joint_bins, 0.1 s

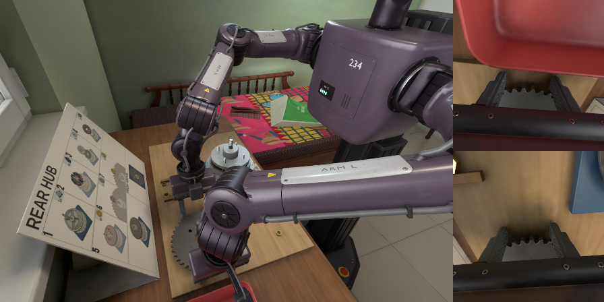R joints 96 -1 -116 61 -60 22 67, 562 60 26, 0 18 -98, -100 0 0, 60. L joints 103 39 -123 81 -60 21 45, 561 233 26, 0 -18 -98, 100 2 0, 64. Torso joints 666. Base. Camera 633 459 552, -28 -74 -61, -94 34 2

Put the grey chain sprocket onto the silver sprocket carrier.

131 129 130 130 126 128 129 135 131 129 129 130 125 128 128 135 128 128 128 128
